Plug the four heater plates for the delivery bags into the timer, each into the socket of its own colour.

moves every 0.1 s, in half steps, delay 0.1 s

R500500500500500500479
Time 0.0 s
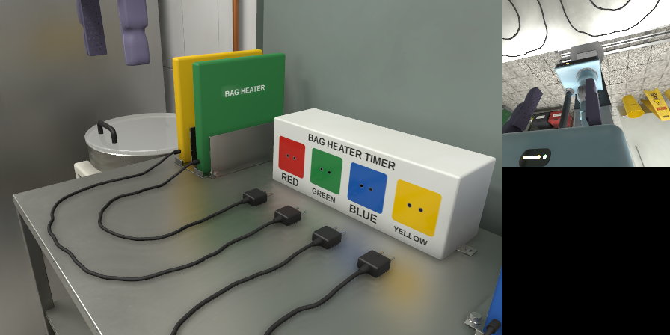C523 R477514331503600499565497424072e408475289

R501504508500494500500
R503510520501486497500
R506522538501474497500
R506532557502462495500
R507538570504450492500
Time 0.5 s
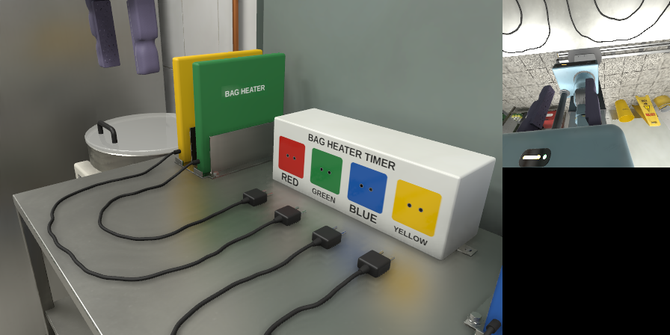C523 R478517337504600500575497434051e409474290

R506540574503438490500
R509542576500432489500
R509542576500430489500
R508540574500430487500
R510540573499430485500
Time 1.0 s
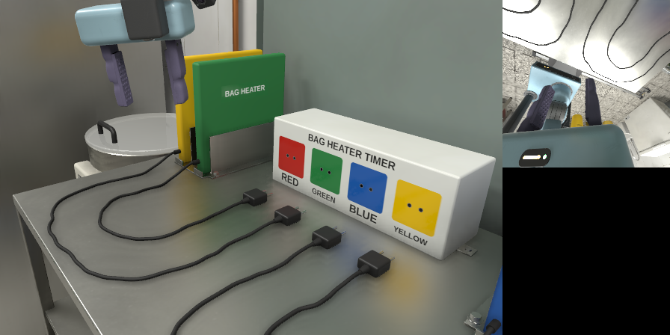C523 R480528357511599506599489489051e416475297

R510542578499430485500
R509540576498432484500
R509540576496432482500
R509542576494432483500
R509542576493432481500
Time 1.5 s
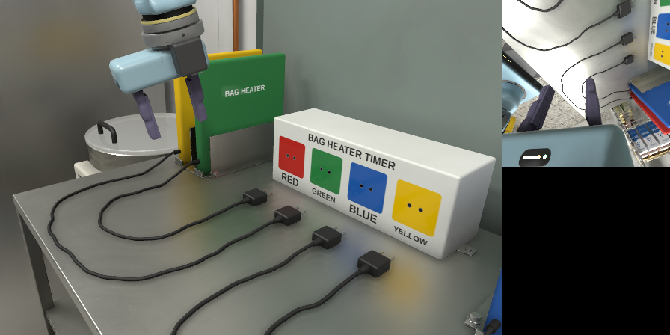C523 R483540378519597513582476552051e423476307

R509540576492432479500
R508540574492434479500
R509542576490434480500
R508542574490434478500
R508540574489436476500
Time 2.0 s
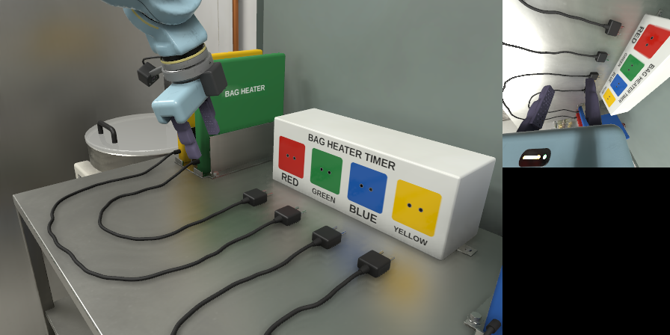C523 R485551399526594521529472592051e432480320

R510542573487436475500
R512544572486436473500
R511544564486438473500
R511542553487442475500
R516542543487450477500
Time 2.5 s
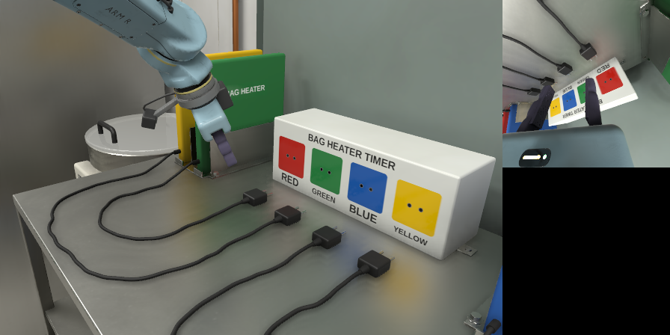C523 R488563418534590527465485593051e440487334

R518546538489460481500
R519548534491470486500
R521552528494480489500
R520546520497488492500
R514534514
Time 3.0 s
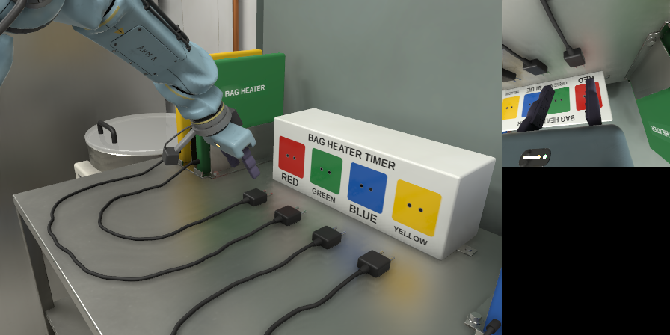C523 R494576427537588530437500578051e446495344

R509520507
hold
R500500500
hold
hold
R502504499
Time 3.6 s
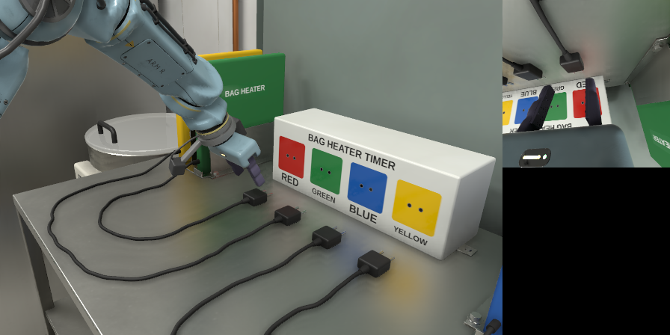C523 R495580429538587531436500577051e448498347

R503512501
R506524504
R509536507
R514540508500498500500
R514536508
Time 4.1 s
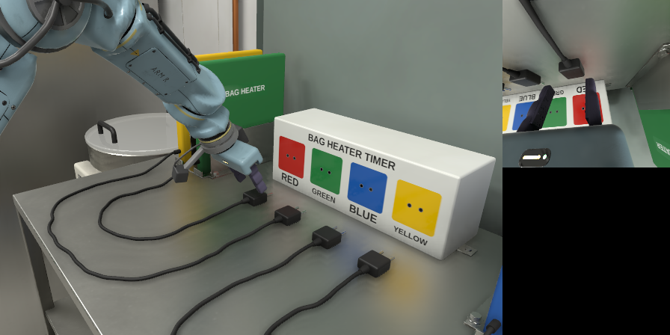C523 R496584429538587531437500577051e449500349

R513528506
R508520505500500500460
R507512502500500500460
R506504498500500500460
R503500497500500500460
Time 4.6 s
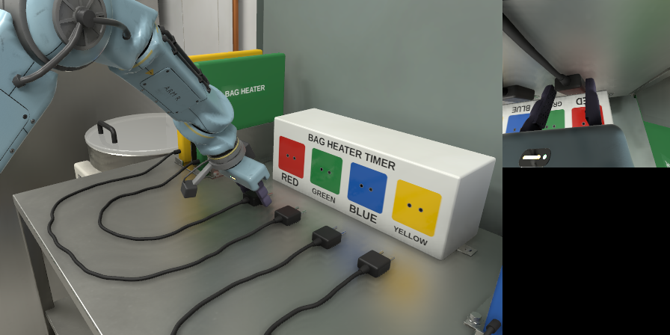C523 R499591431537588531436500577043e452504352

R502498499500500500465
hold
R500500500
hold
R500494500
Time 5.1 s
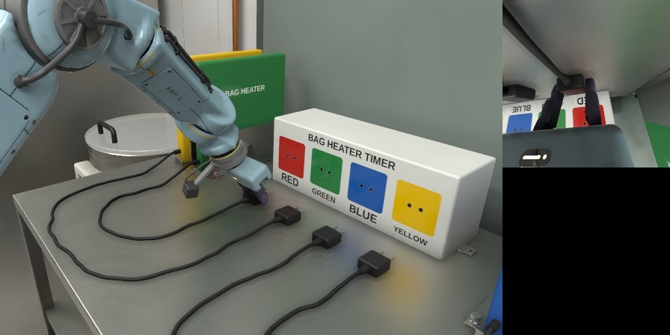C523 R500591431537588531436500577034e452504352

R500482500
R503462497
R510444492
R528444479
R552456462
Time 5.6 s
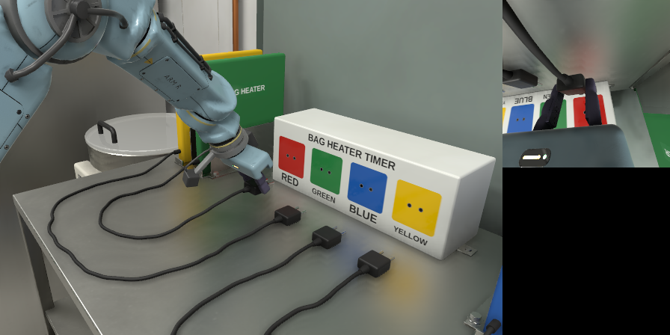C523 R501584430537587531436500577034e452502349

R565474452
R567484452
R560492467
R551496488
R539498502e530520500
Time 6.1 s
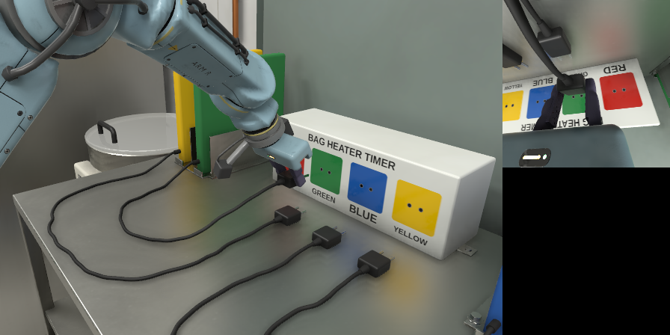C523 R517576419537587531436500577034e459500340

R528500511e525520504
R516500509e514512508
R505500507
hold
hold
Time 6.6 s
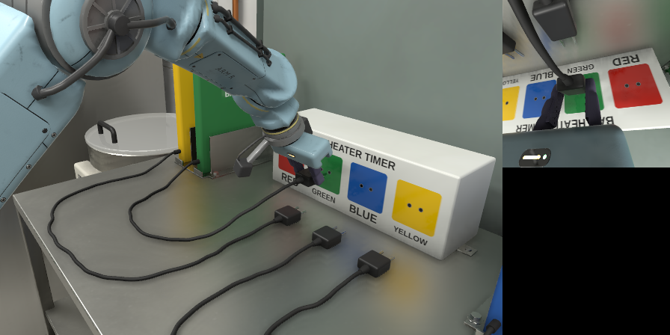C523 R523576421537587531436500577034e464503341

hold
R503500501
R506502504
R508502505
R507500508
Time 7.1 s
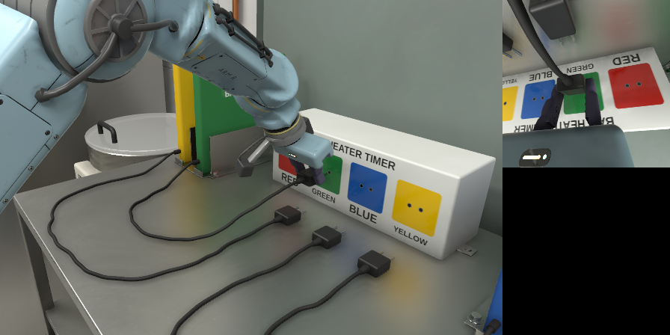C523 R524577421537587531436500577034e465504341

R510500509
R512502510
R515500512
R516500513
R521502516
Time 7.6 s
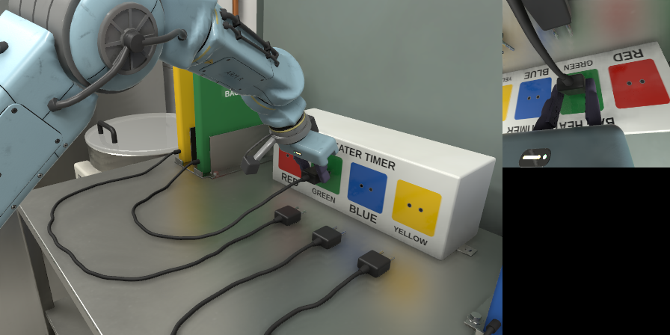C523 R527576423537588530436500577034e466507343

R519502516
R521502516
R521502518
R522502520
R516502513
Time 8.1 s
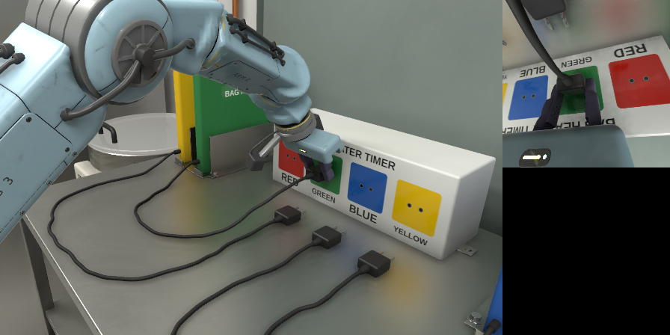C523 R529576425537588529437500578034e468510345

R512502508
R506502504
R500502500
R497500497
R497500497
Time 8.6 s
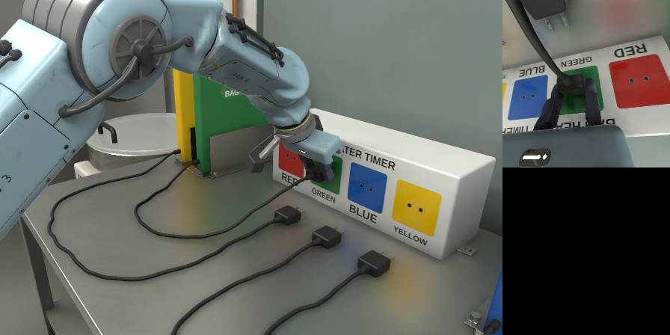C523 R529576425538587531436500577034e467509345

hold
hold
R495500498501500502517
R496500500
R496500501
R495498504
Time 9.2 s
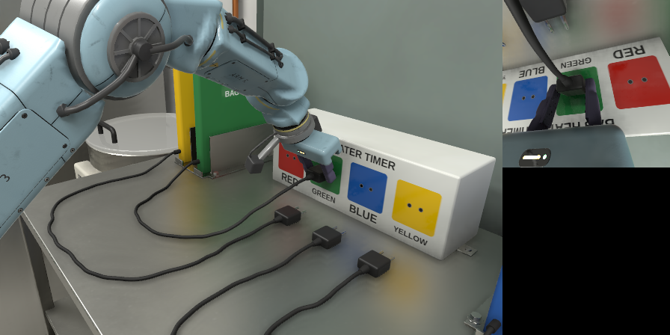C523 R528576425537587531436500577046e467508344

R491488499
R488476492
R483462477
R478454459
R481470430
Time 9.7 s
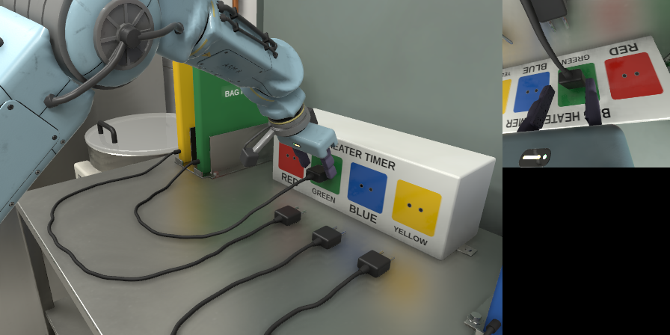C523 R525572423537587531436500577051e465504342

R486498409498500501500
R490512399
R491518401499500503500
R498532420
R505546445
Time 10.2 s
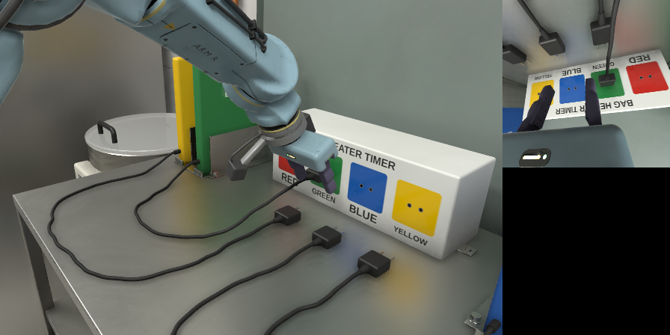C523 R521570399537588531436500577051e458492325

R509544473
R509530495
R506516504
hold
hold
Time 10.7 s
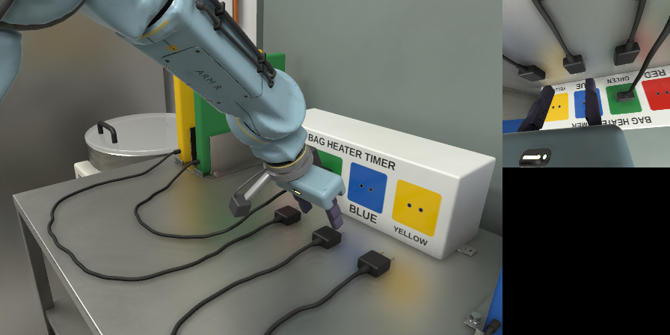C523 R522579393536588531436500577051e461492323

R503508503
R507516506
R510528511
R514536514
R515538512
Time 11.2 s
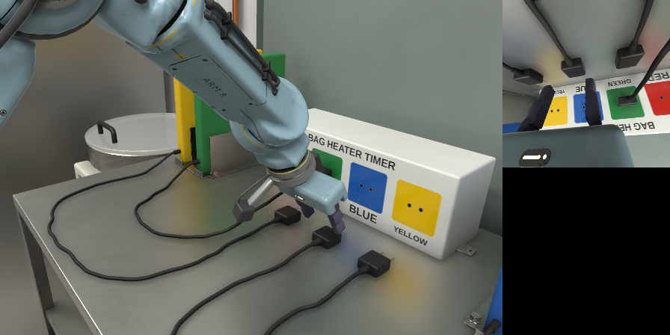C523 R524583394536588531436500577051e463494325

R516532509
R513524506
R508520505500500500460
R504510500500500500460
R506502498500500500460
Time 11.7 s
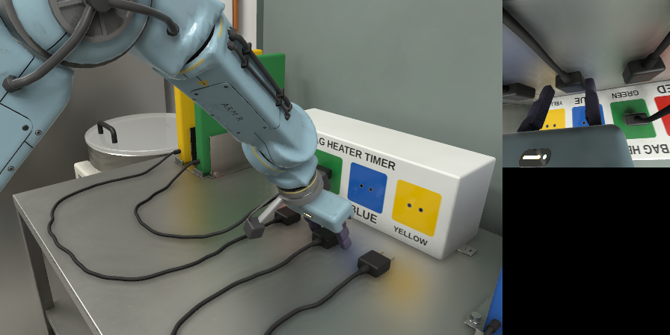C523 R528591396536588531436500577049e467499330

R503498497500500500461
hold
hold
R500500500
R500498500
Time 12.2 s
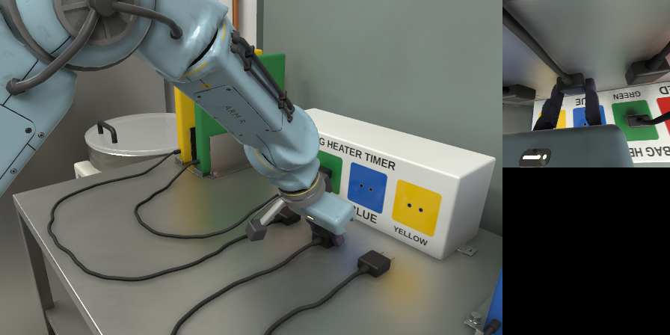C523 R528591396536588531436500577034e468500330

R500488500
R500474500e497492486
R500452500e492486477
R500430500e487480475
R494418507e480478480
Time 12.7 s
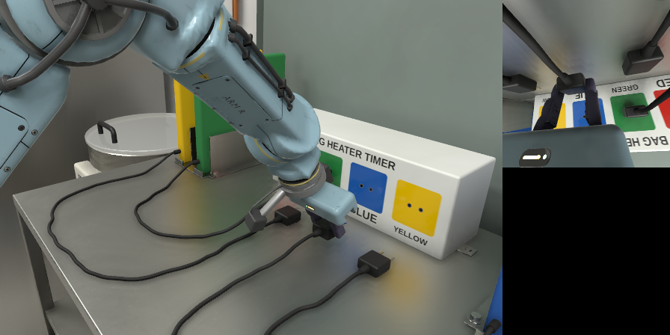C523 R528585396536588531436500577034e467498327

R486420520e477480489
R470446545
R454474571
R447492586
R445498587
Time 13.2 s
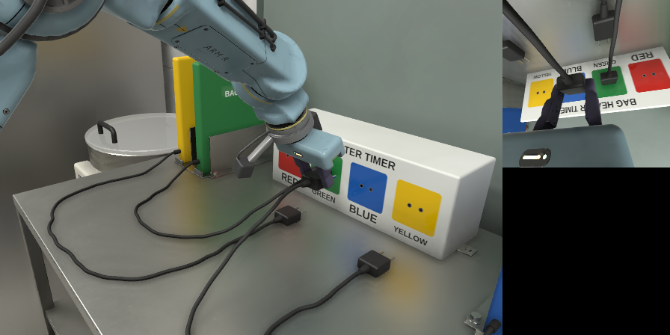C523 R522569405536588530436500577034e461494328

R444500585
R444502585
R450504578
R457508569
R482526549
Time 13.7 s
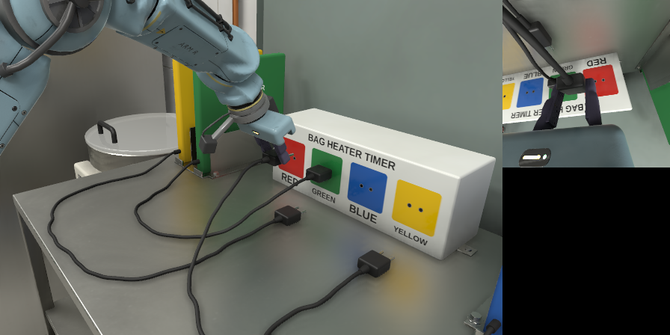C523 R507569428536588530436500577034e455500344

R506540534
R519532523
R516514515
R510502509
R505500502
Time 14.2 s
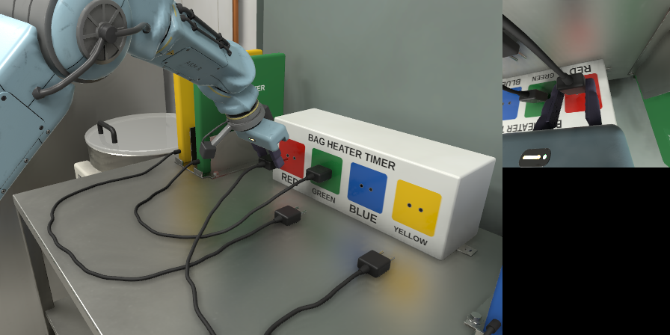C523 R508576437536588530436500577034e457507352

hold
hold
R505502502
R508504505
R511504507
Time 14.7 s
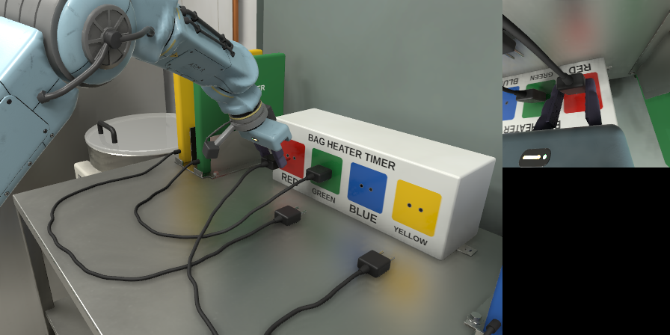C523 R509576438536588530436500577034e457508353

R511500507
R512498508
R513500512
R514500514
R516500513
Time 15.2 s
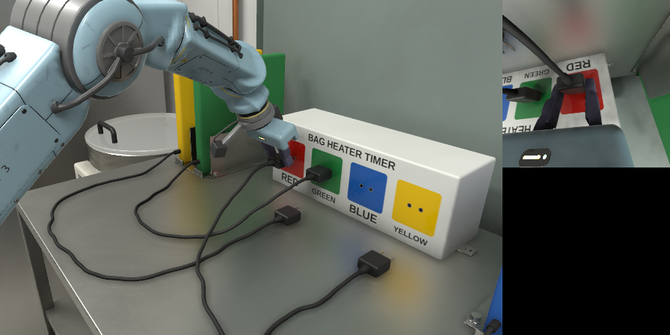C523 R512576440536588530436500577034e459511355

R518500515
R516502515
R519502516
R519502516
hold
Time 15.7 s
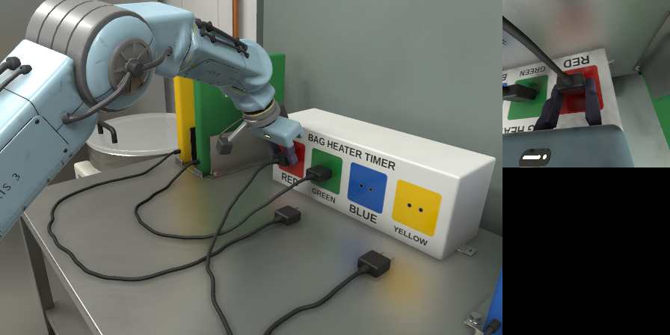C523 R515576442535589529437500578034e461515357

hold
R510502509
R504502505
R500502500
R497500499
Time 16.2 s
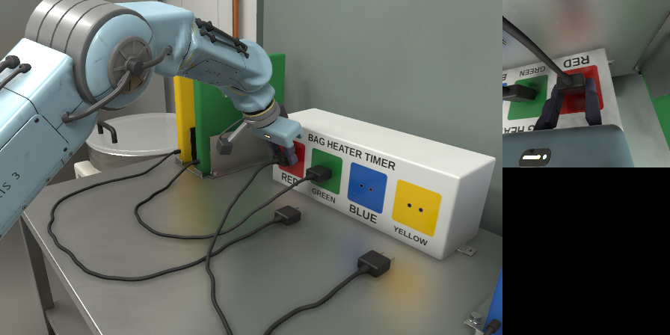C523 R515576442536588530437500578034e461514357

R497500497
hold
hold
R496500500500500500517
R494500500
R494500502
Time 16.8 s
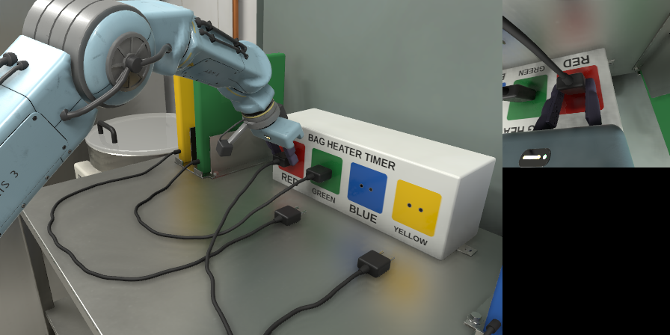C523 R515576442536588531436500577035e460513356

R495498504
R493488498
R490474489e498484484
R488458473e494468468
R490452455e490454457
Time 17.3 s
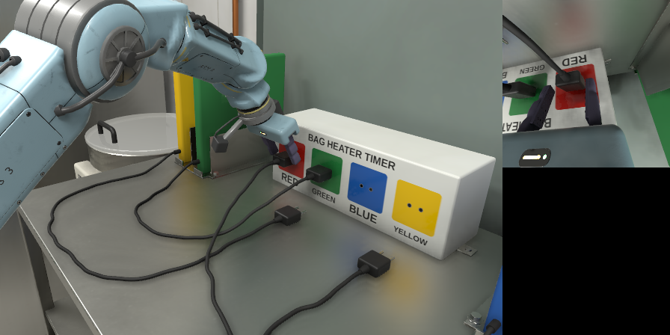C523 R512573442536588531436500577051e459511355

R508466429e496448442
R528494409
R540508400
R539508398
R541508397
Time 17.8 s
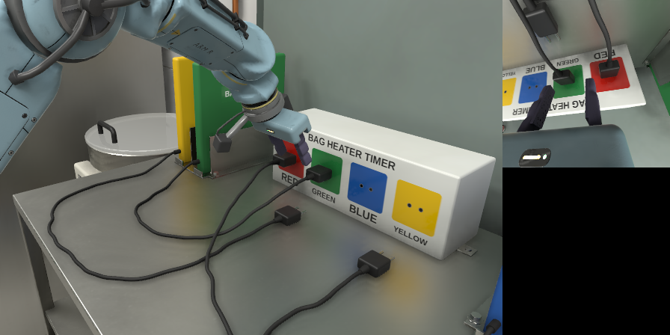C523 R516568422537588531436500577051e459499339

R539508398
R538508396
R540510396
R539508398
R540512400
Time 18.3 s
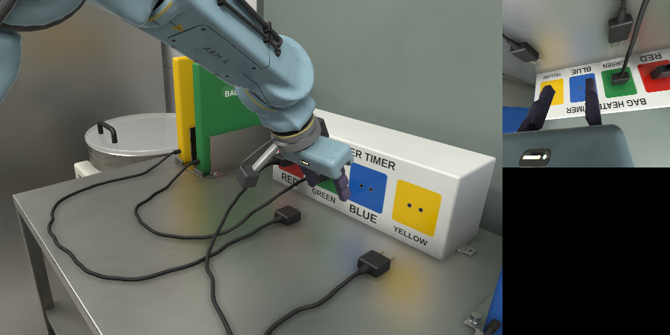C523 R526570394537588531436500577051e461492321

R538524420
R537538444
R528540472
R515532494
R506518504
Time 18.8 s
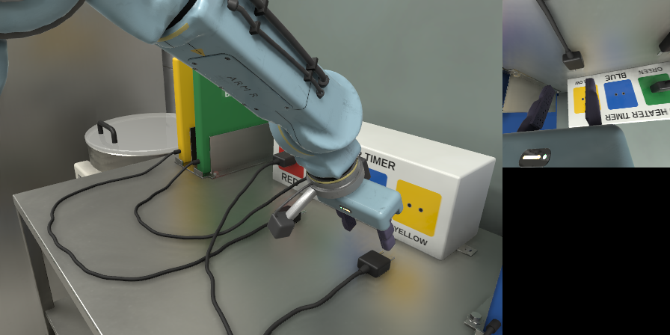C523 R536577375537588531436500577051e466492311

hold
hold
hold
R503506503
R507516506
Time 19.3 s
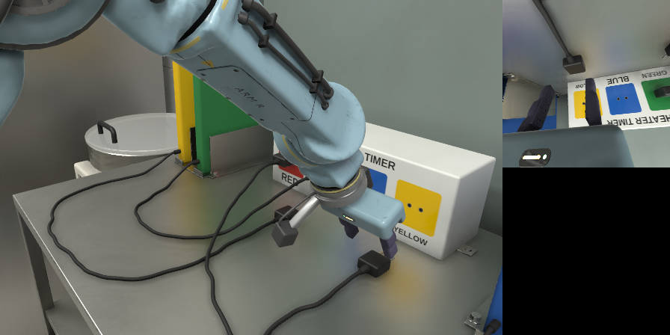C523 R537579375537588531436500577051e468494312

R512530510
R516538513
R516536513
R514532510
R513526506
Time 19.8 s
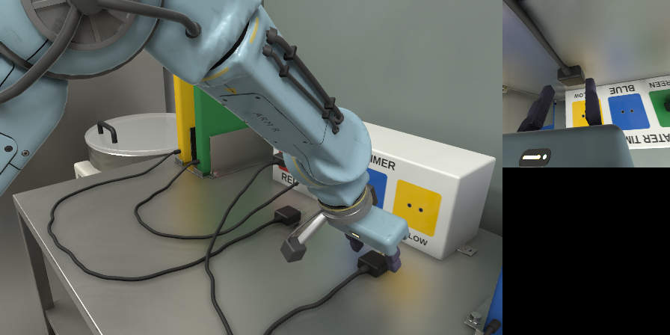C523 R540588378537588531436500577051e472498316

R508520505498502501460
R507508502500502500460
R504502499500500500460
R502500495500500500460
R500500500500500500465e504502492
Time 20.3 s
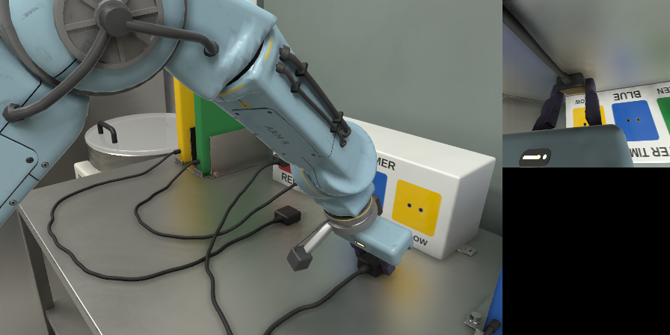C523 R542591379536588530436500577035e475501318

R500500500
hold
hold
hold
R500488500
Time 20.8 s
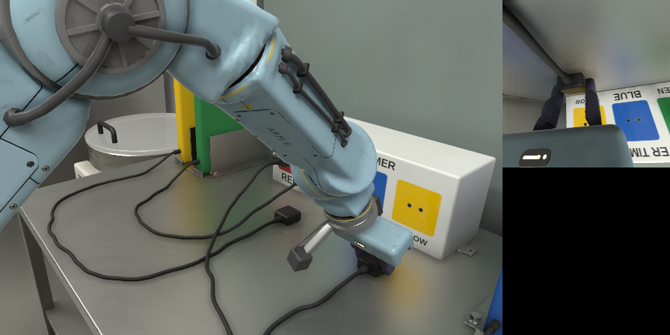C523 R542591379537588530436500577034e476501317

R499474503
R496454508
R491442516
R479448540
R467462566
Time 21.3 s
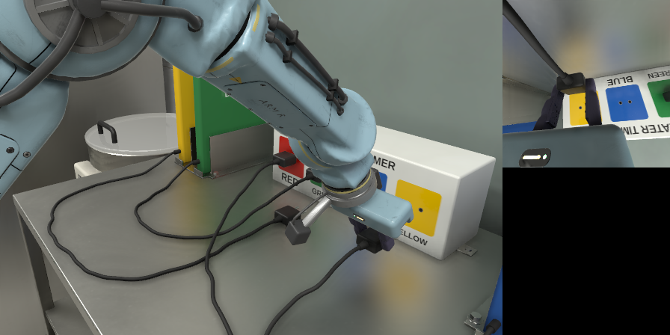C523 R541580381537588530436500577034e472498316

R465478577
R470486569
R486494559
R501496549
R514500533
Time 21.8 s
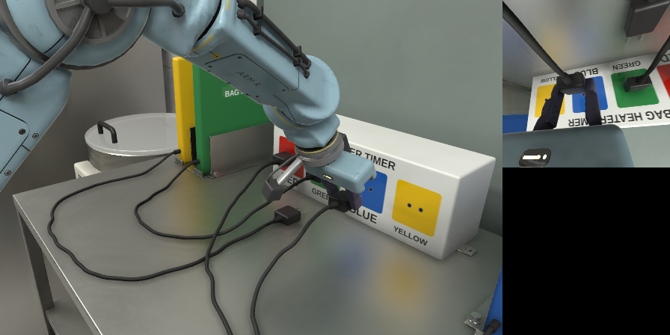C523 R534576399536588530436500577034e468499326

R516500520
R510500509
hold
hold
hold
R505500502
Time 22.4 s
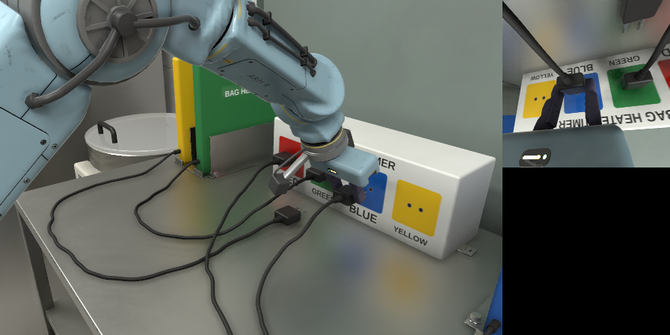C523 R537576403536588530436500577034e470502330

R508500505
R511500507
R510500509
R512500510
R512502510
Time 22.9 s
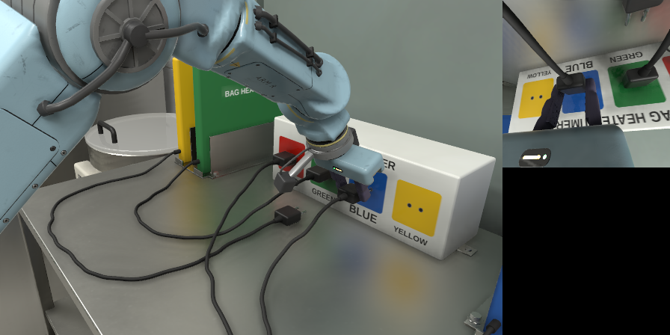C523 R539576405536588530436500577034e472504331

R515500512
R516500515
R520500518
R518500515
R521500518
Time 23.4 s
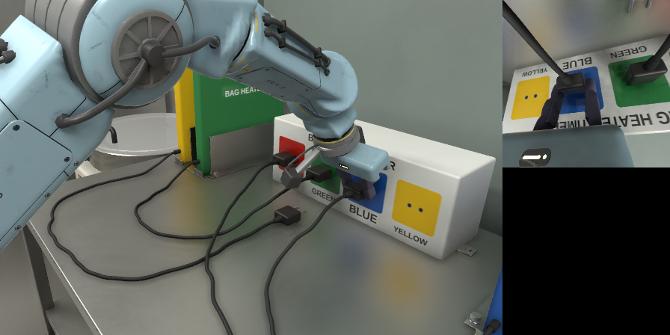C523 R542576407535589529437500578034e474507334

R522500520
R522500520
hold
R518500515504494494500
R512500508
R503500503
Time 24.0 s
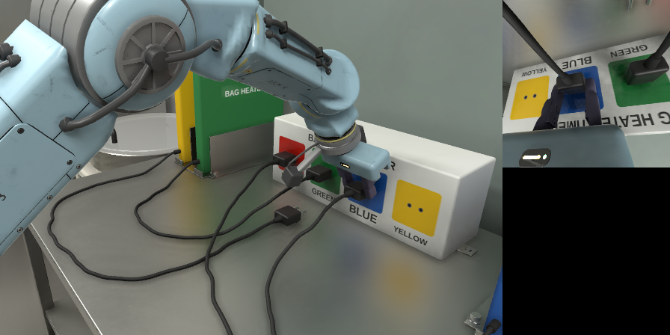C523 R543576408535589529438500578034e474508335

R500500500
R497500499
hold
hold
R498500501500498500517
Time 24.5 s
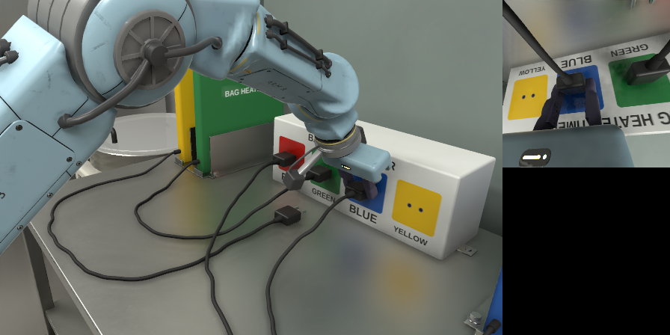C523 R543576408537588531436500577034e474507334

R496500501
R495500504
R495498504
R494490500
R489480493
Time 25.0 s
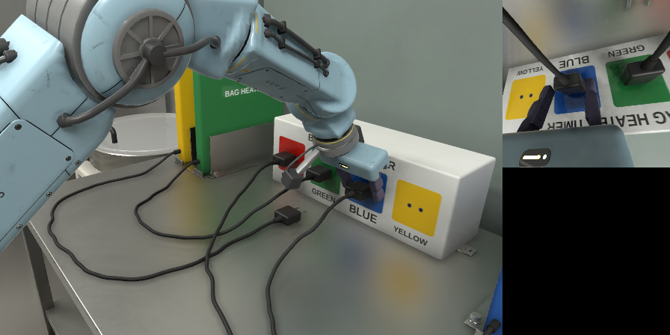C523 R542576408536588531436500577051e474507334

R480462486
R467454480500500500483
R444470476e461454470
R423494475e453452471
R412510475
